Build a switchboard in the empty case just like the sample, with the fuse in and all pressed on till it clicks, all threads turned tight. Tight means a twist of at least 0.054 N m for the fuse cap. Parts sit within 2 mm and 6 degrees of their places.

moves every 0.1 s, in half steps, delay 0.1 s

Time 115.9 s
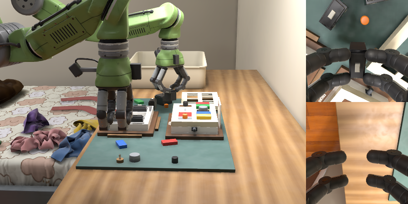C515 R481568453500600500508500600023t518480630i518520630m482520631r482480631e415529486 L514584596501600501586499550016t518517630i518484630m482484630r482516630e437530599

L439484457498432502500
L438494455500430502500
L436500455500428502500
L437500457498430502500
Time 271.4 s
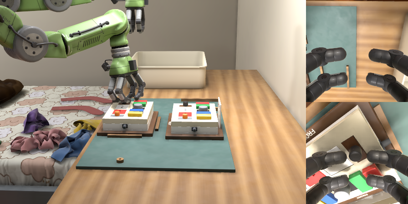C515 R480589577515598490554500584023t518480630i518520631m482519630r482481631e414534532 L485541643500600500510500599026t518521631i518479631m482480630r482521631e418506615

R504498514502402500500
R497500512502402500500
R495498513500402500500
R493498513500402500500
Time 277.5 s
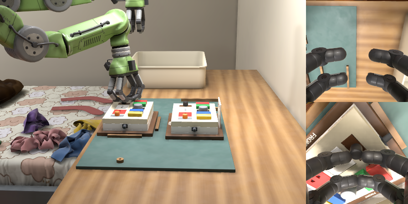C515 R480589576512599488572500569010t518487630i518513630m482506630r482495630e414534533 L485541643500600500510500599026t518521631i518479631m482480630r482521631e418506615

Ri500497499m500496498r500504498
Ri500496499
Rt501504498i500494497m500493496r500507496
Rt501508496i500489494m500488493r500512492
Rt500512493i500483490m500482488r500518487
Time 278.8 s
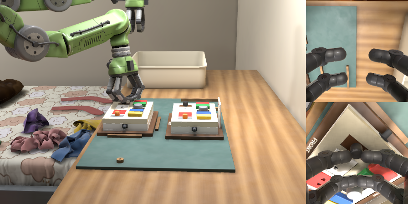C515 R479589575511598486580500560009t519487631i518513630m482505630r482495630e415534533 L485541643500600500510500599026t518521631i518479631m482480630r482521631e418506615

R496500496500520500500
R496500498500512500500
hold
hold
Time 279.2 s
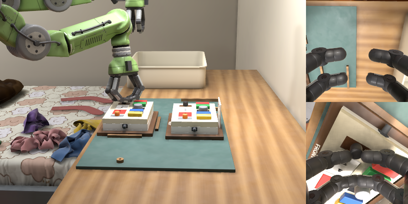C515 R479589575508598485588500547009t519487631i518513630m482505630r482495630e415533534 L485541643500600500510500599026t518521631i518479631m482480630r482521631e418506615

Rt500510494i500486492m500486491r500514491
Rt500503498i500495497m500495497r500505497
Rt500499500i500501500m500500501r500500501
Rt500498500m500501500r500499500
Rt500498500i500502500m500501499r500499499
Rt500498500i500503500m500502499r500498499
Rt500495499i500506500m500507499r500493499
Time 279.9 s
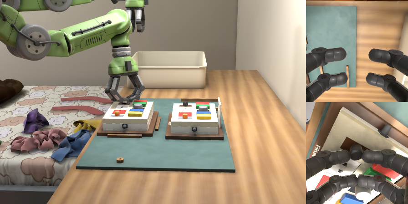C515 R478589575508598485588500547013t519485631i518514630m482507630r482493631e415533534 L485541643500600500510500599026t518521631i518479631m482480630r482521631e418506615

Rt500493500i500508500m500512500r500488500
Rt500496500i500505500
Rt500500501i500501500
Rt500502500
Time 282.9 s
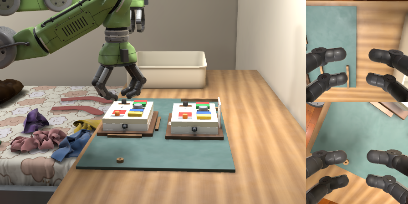C515 R478568511500600500589500546023t519481631i518520630m482519630r482481631e406533504 L485541643500600500510500599026t518521631i518479631m482480630r482521631e418506615

hold
hold
hold
hold
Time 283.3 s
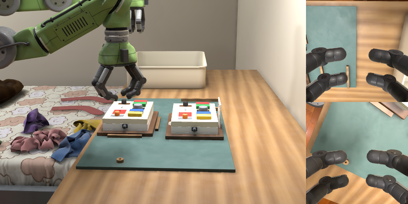C515 R478568510500600500589500546023t519481631i518520630m482519630r482481631e406533504 L485541643500600500510500599026t518521631i518479631m482480630r482521631e418506615

hold
hold
hold
hold
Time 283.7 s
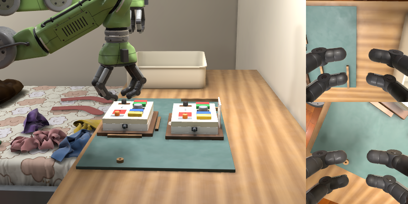C515 R478568510500600500589500546023t519481631i518520630m482519630r482481631e406533504 L485541643500600500510500599026t518521631i518479631m482480630r482521631e418506615

done
